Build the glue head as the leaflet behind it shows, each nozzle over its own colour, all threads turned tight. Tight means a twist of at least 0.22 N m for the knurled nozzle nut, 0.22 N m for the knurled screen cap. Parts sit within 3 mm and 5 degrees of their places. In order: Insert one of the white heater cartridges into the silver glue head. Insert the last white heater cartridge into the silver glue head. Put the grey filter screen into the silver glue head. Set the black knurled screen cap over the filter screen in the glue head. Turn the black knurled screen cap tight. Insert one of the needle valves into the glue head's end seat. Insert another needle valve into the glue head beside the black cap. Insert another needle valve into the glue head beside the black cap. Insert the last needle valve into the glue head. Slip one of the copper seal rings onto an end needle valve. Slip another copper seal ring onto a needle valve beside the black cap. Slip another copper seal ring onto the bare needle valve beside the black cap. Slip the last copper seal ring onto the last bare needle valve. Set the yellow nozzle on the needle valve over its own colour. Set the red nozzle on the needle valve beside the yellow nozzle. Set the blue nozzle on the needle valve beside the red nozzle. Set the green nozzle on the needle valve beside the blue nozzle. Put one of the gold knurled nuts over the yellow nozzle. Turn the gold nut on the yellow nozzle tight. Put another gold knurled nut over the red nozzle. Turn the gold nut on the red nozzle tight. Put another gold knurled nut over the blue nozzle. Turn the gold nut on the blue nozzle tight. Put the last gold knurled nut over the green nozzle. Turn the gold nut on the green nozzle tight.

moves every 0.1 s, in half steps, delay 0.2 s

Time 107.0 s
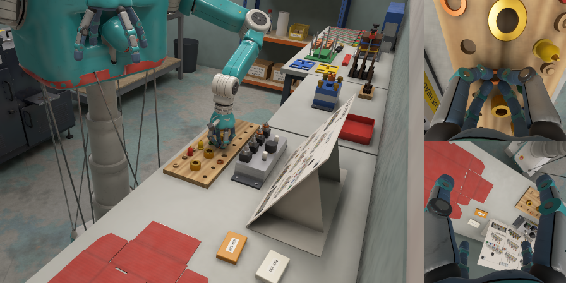C530 R457546423501600500567500574126t500427623i572500623m500572623r428500623e391511398 L518650511500600500405500468011t500511621i513500622m500486622r486500622e542562570

L500500502t500497498i492500496m500509496r508500496
L500496502t500496498i491500495m500510495r510500495
L500490502t500495497i490500494m500511494r511500494
L500476502t500494497i488500494m500512494r512500494
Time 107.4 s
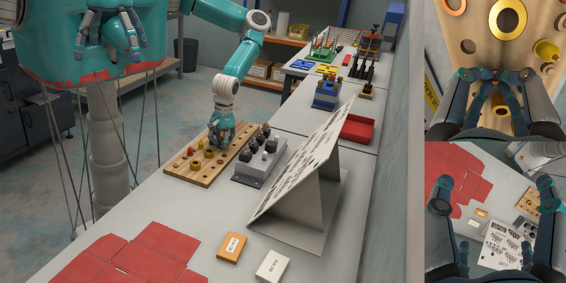C530 R457546423500600500567500574126t500427623i572500623m500572623r428500623e391511398 L518650511500600500405500468011t500511621i513500622m500487622r487500622e542562570

L498460500t500493496i487500493m500513493r513500493
L502444498t500492496i486500492m500514492r514500492
L510432493t500491495i485500491m500515491r516500491
L525426483i484500490m500517490r517500490
